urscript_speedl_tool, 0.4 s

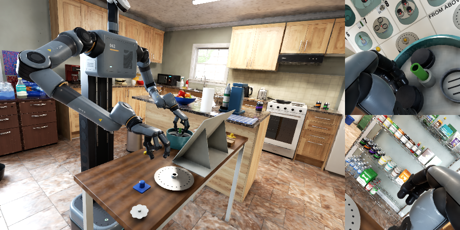R -24 303 589, 35 91 -24, 82 -42 -39, 49, tips 17 14 124, 26 79 125, 6 79 125, -13 40 67. L 87 365 1087, 1 100 -1, -94 1 35, 38, tips 16 -19 123, 26 -74 125, 6 -73 125, -14 -42 56. Camera 451, 2 24 97, 100 -9 0

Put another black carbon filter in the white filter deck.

speedl(in_tool([0.000, 0.000, 0.000, 0.00, 0.00, 0.00]), a=5) # right
rq_move(125) # right
set_thumb([0.000, 0.000, 0.000]) # right
set_index([0.000, 0.000, 0.000]) # right
set_middle([0.000, 0.000, 0.000]) # right
set_ring([0.000, 0.000, 0.000]) # right
speedl(in_tool([0.000, 0.000, 0.000, 0.00, 0.00, 0.00]), a=5) # left
rq_move(137) # left
set_thumb([-0.001, 0.013, 0.001]) # left
set_index([0.000, -0.012, 0.000]) # left
set_middle([0.000, -0.014, 0.001]) # left
set_ring([0.000, 0.000, 0.000]) # left
